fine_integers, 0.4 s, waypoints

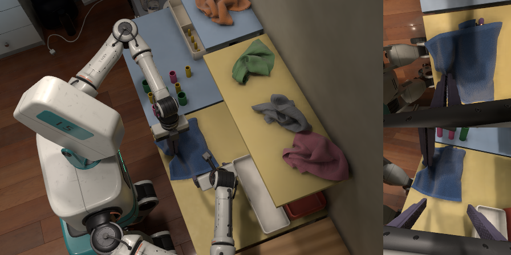R 414 -50 88, -3 50 -87, 100 5 0, 109. L 320 103 56, -9 -14 -99, 99 6 -10, 4. Base. Camera 267 -600 1515, 9 46 -88, 93 -35 -9
41350,-4963,8751,-18724,-19711,-4996,10899,32035,10268,5624,21215,22593,-2638,398,0,0,0

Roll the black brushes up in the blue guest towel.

41338,-4942,8737,-18724,-19711,-4995,10899,32390,10275,9538,21495,22595,-3052,540,21,1,-3
